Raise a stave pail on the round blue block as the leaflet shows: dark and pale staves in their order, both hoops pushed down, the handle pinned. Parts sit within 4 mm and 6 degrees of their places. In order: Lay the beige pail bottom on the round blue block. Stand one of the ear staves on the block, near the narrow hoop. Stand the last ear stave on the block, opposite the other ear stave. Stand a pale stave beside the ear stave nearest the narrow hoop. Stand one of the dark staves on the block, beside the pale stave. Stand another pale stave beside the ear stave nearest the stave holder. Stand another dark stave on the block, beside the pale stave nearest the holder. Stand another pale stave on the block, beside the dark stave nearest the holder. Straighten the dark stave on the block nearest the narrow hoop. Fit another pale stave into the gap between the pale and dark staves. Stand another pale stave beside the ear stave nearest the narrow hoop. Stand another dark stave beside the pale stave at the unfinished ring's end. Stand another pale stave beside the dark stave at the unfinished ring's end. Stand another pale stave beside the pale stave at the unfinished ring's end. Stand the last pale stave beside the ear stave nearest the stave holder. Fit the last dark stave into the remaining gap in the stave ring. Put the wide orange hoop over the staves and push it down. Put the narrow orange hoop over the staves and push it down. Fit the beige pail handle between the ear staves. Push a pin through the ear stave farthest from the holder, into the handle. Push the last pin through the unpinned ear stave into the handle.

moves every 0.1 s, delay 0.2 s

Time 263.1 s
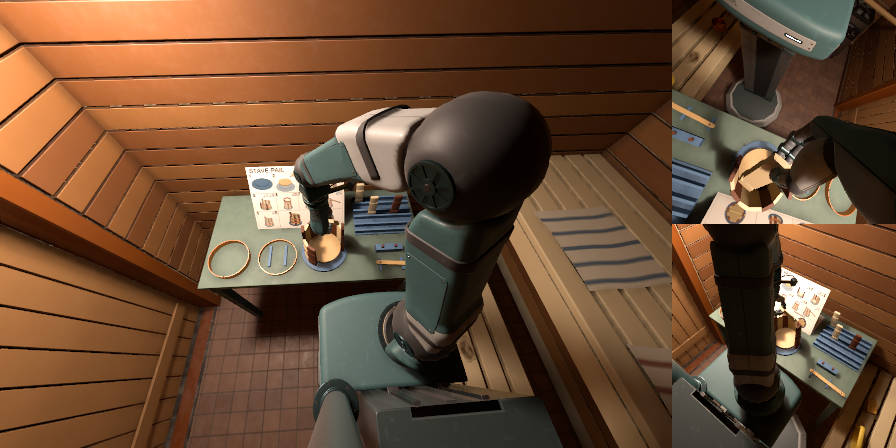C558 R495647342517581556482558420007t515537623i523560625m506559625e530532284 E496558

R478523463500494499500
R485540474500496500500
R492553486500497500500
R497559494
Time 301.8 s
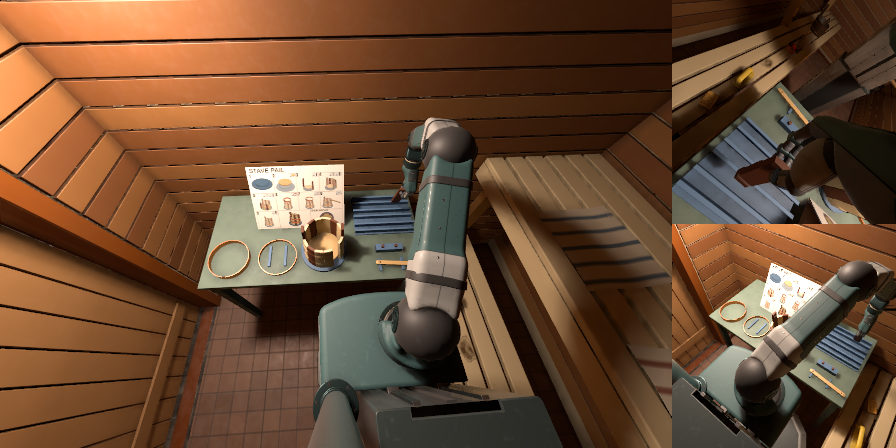C558 R574681407491592537503538407007t516535624i524558625m506558625e559575339 E496558

R471475468500494500500
R463488459500492500500
R460496455500491500500
R459500454500491500500
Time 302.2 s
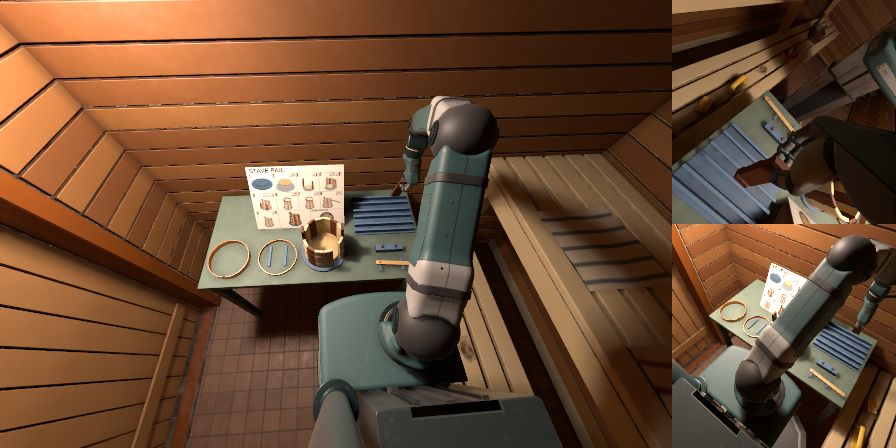C558 R566663398489592538508539408007t516535624i524558625m506557625e554558328 E496558

R459500454499490500500
R460500454499488500500
R460500454500487500500
R461500454500486500500
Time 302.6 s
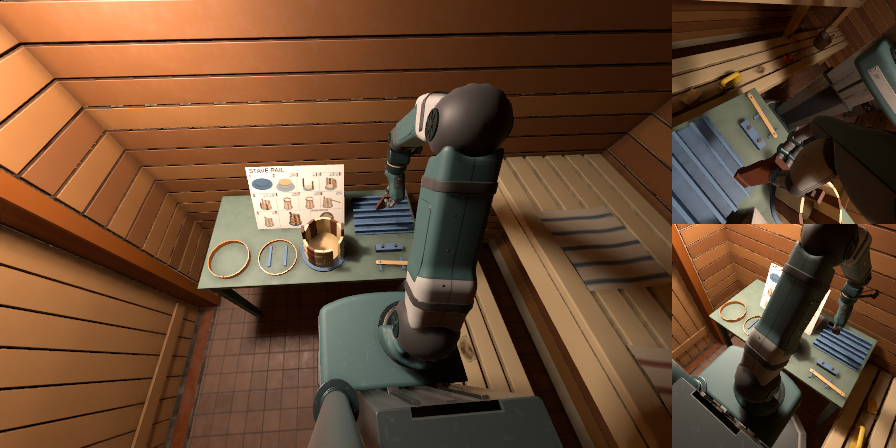C558 R548662378484592537520539410007t516535624i524558625m506557625e545545315 E496558

R461500454500485500500
R461501454500484500500
R463503455500483501500
R467514459500483501500
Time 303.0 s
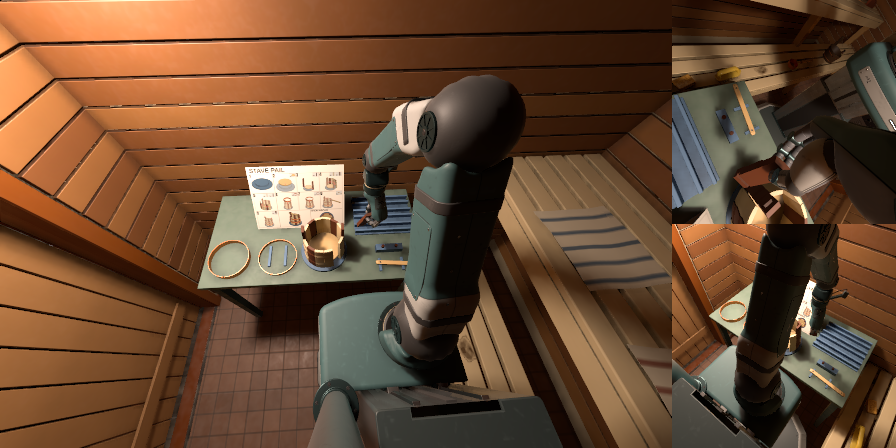C558 R529662357477591534538540417007t516535624i524558625m506557625e538538302 E496558

R474528464500484501500
R486544476500490501500t500510497
R498555488500495500500
R504557494
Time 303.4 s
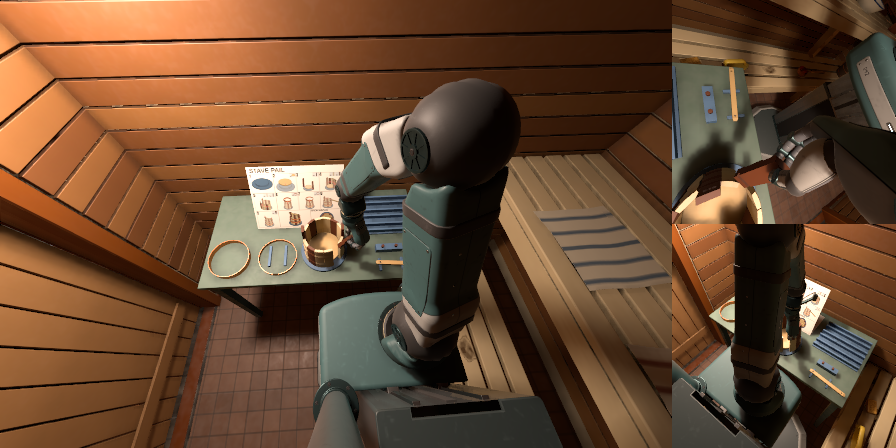C558 R513668338469591528557541429007t516535624i524558625m506557625e531536296 E496558

R505552496500500500500
R504538497
R503523498
R502511499
